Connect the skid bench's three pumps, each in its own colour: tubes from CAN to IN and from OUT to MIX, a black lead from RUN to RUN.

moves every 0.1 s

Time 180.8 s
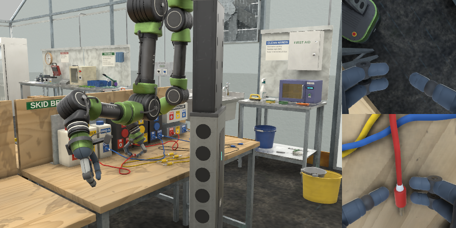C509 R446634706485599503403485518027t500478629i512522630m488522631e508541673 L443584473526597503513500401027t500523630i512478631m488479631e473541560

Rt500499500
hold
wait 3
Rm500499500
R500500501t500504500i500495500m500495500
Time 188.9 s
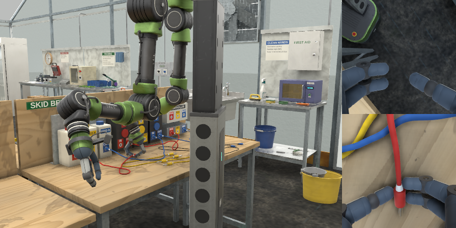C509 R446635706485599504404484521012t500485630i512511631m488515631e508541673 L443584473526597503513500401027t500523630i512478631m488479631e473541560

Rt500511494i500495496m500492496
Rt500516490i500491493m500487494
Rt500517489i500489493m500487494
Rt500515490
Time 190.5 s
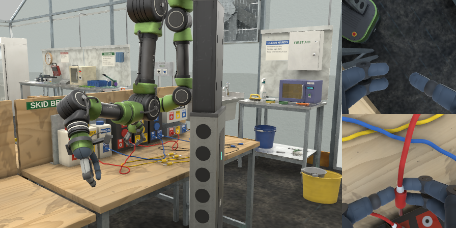C509 R446619706490599509410494456007t500488628i512511630m488514630e516541671 L443584473526597503513500401027t500523630i512478631m488479631e473541560

R496499506508467499500
R491506509508468500500
R487512513506473500500
R486514514505479501500
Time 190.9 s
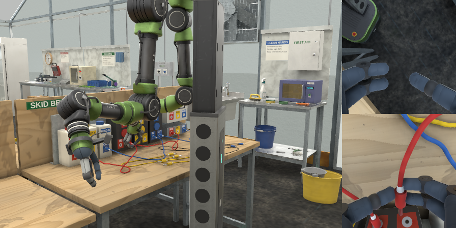C509 R443621709486598513432500426007t500488628i512511630m488514630e519541670 L443584473526597503513500401027t500523630i512478631m488479631e473541560

R487513513503488501500
R490510510
R494506507
hold
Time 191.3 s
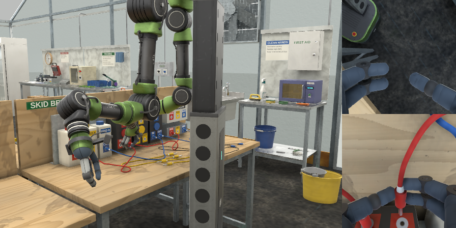C509 R439624713485598514438501422007t500488628i512511630m488514630e516541671 L443584473526597503513500401027t500523630i512478631m488479631e473541560

hold
hold
R496499504501499501500
R491499508502498502500
R487500511502498502500
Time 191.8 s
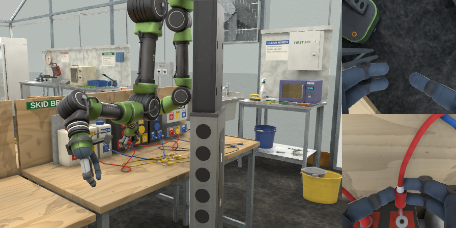C509 R437624714483598515439501421007t500488628i512511630m488514630e515541671 L443584473526597503513500401027t500523630i512478631m488479631e473541560

R487500512
R488500511
R491499509
R495499505
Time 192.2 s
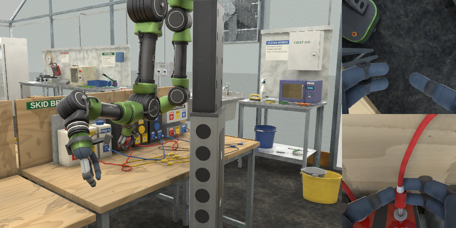C509 R433624718482597515439502421007t500488628i512511630m488514630e510542672 L443584473526597503513500401027t500523630i512478631m488479631e473541560

R498499503
hold
hold
hold
R498499503
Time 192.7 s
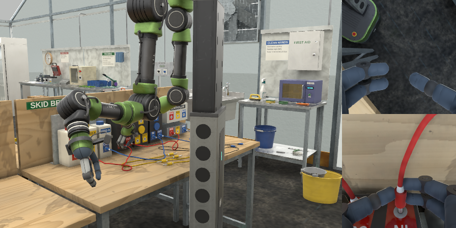C509 R432624718482597515439502421007t500488628i512511630m488514630e509542673 L443584473526597503513500401027t500523630i512478631m488479631e473541560

R493498507
R490498510
R488498511
R488499511
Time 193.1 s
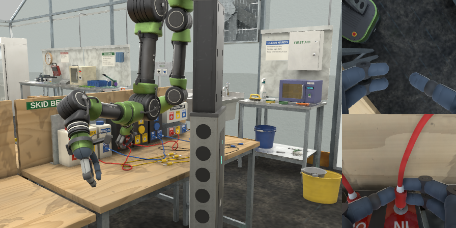C509 R430624720483597515439502421007t500488628i512511630m488514630e507541673 L443585473526597504513500401027t500523630i512478631m488479631e473541560

R486499512
R485498513
R486498511
R489498509
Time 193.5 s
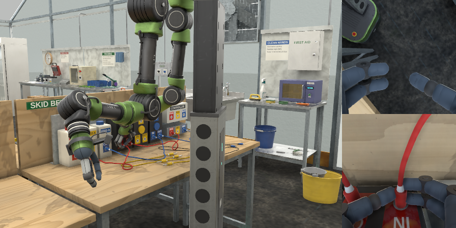C509 R428624722483597515439502420007t500488627i512511630m488514630e504541675 L443585472526597504513500401027t500523630i512478631m488479631e473541560

R488497509
hold
hold
hold
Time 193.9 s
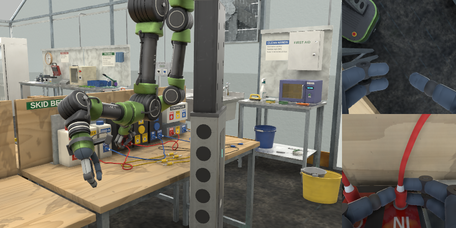C509 R428624722483597515440502420007t500489627i512511630m488514630e503541675 L444585472526597504513500401027t500523630i512478631m488479631e473541560

R496498503
R503499498
R504500498500500501500
hold
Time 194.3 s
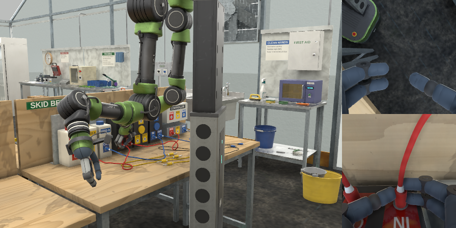C509 R428624722482597516440502420007t500489627i512511630m488514630e505541674 L443584473526597503513500401027t500523630i512478631m488479631e473541561

hold
hold
hold
Rt500508495i500494496m500491496
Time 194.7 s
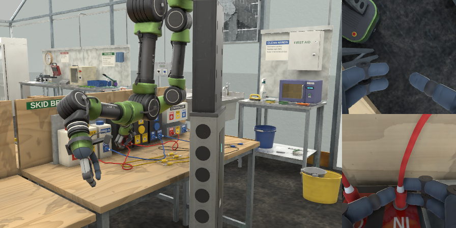C509 R428624722482597516440502420007t500488627i512511630m488514630e505541674 L443584473526597503513500401027t500523630i512478631m488479631e473541560

R503500499t500498500i500503499m500500499
Rt500490502i500509501m500506500
Rt500489502i500510501m500507500
Rt500490502i500509501m500507500
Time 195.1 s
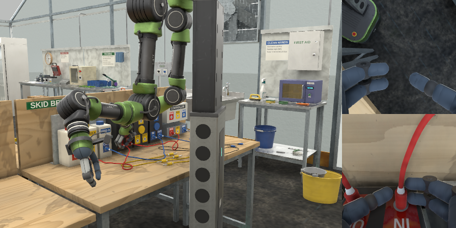C509 R429624721482597516439502420020t500481629i512518630m488519630e506541674 L443584473526597503513500401027t500523630i512478631m488479631e473541560

Rt500496501i500504501m500504501
Ri500501500m500501500
hold
hold
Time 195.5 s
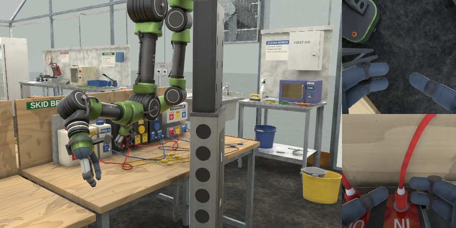C509 R429624721482597516440502420028t500477630i512522631m488522630e506541674 L443584473526597503513500401027t500523630i512478631m488479631e473541560

R502498499
R507491495
R515483490500501500500
R528475485499509501500
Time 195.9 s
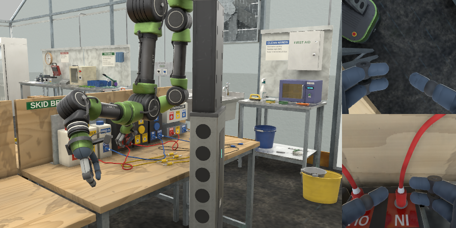C509 R432621719482597516439502421028t500477630i512522631m488522630e509542673 L443584473526597503513500401027t500523630i512478631m488479631e473541560

R538470482499519502500
R544474485499528502500
R544482490498533503500
R542490498498536504500
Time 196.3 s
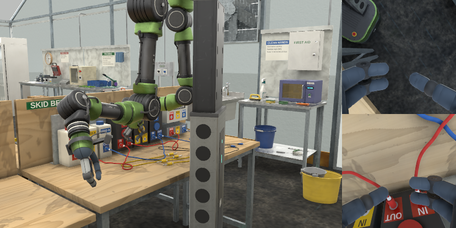C509 R446612714485597520416498446028t500477630i512522631m488522630e520541669 L443584473526597503513500401027t500523630i512478631m488479631e473541560

R540494505499537504500
R536496513499536505500
R532497518500536505500
R530499520500536506500
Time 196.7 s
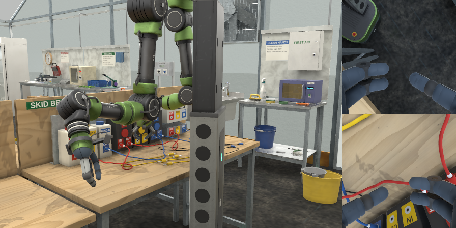C509 R459611719488596525401491488028t500477630i512522631m488522630e524540666 L443584473526597503513500401027t500523630i512478631m488479631e473541560

R529501520500536506500
R531503516499536505500
R533505510498536505500
R536507503498536504500
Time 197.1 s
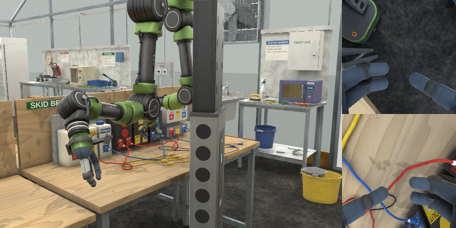C509 R470612724494596528406485532028t500477630i512522631m488522630e523540662 L443584473526597503513500401027t500523630i512478631m488479631e473541560

R538508497498536504500
R540509491499536504500
R541510487499535505500
R543511483499532504500
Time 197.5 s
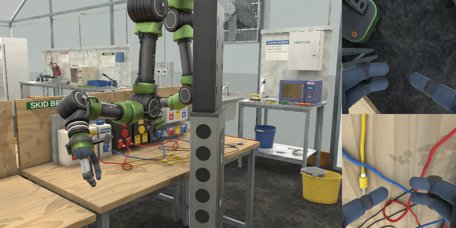C509 R484615721501596527430481569028t500477630i512522631m488522630e525539655 L443584473526597503513500401027t500523630i512478631m488479631e473541560

R543512482498527502500
R538511483494517499500
R531509486491508497500
R519505491492502497500
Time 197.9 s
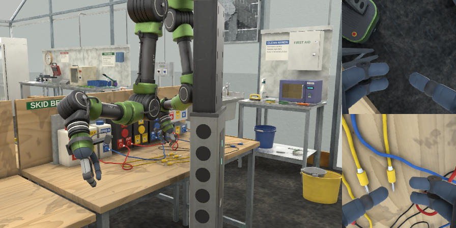C509 R497619714506598520445487582028t500477630i512522631m488522630e525537647 L443584473526597504513500401027t500523630i512478631m488479631e473541560

hold
R503500500499500499500
hold
hold
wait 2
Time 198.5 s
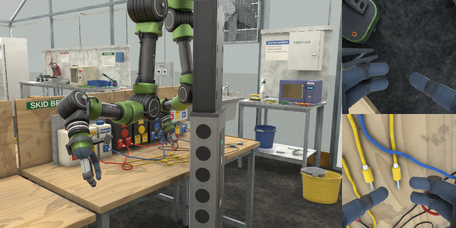C509 R498619714508598518445489583028t500477630i512522631m488522630e524537647 L443584473526597503513500401027t500523630i512478631m488479631e473541560

R500501501
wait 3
R501500501
hold
R502500502 B501501500
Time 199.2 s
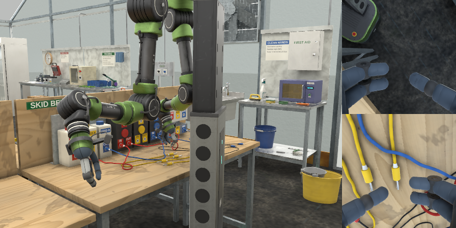C509 R498619714508598518445489583028t500477630i512522631m488522630e524537647 L443584473526597503513500401027t500523630i512478631m488479631e473541560

R503500503 B501503500
R504500504 B502504500
R504500504 B502505500
R505500505 B503506500
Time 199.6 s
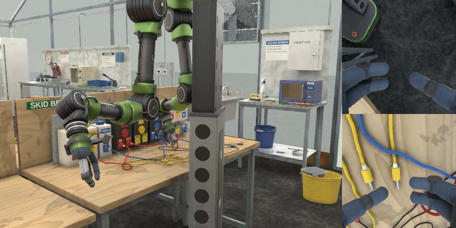C509 R498620714507598517445489583028t500477630i512522631m488522630e522537646 L442584472526597503513500401027t500523630i512478631m488479631e472541559

R506500506 B503506500
R507500507 B504507500
R508500507 B504508500
R508500508 B504509500
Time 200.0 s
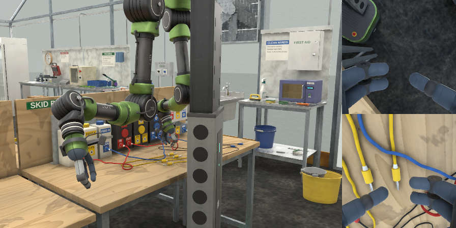C509 R498620714507598517445489583028t500477630i512522631m488522630e517537644 L440584469526597503513500401027t500523630i512478631m488479631e469541557

R508500508 B504508500
R509500509 B505509500
R509500509 B505509500
R509500510 B505510500
